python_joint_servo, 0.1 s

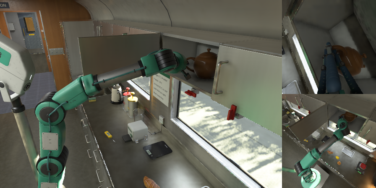R joints 17 14 -12 73 -120 -61 25, 829 -12 1738, 78 55 -29, 20 23 95, 17. Torso joints 53. Camera 189 -824 2017, 38 83 -41, 91 -42 -1
arm.servo_j([0.300, 0.241, -0.215, 1.268, -2.097, -1.072, 0.442])
arm.gripper.move(0.017)
torso.move(0.053)

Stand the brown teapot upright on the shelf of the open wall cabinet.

arm.servo_j([0.298, 0.242, -0.215, 1.267, -2.101, -1.069, 0.431])
arm.gripper.move(0.039)
